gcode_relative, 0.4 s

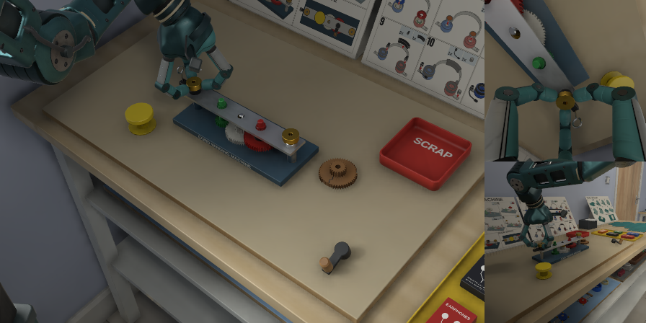R 491 -165 72, 0 0 -100, 15 99 0, 26, tips 0 -22 135, 19 11 135, -18 10 134. Base. Camera -441 -454 894, 67 16 -72, 13 -99 -9

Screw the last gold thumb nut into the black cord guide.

G91 G1 X-0.1 Y-0.5 Z-0.6 A-0.1 B0.1 C-14.6 S6.2
M100 (thumb) 0.0 12.2 -7.3
M100 (index) -14.9 -9.0 -10.7
M100 (middle) 15.1 -8.5 -9.6
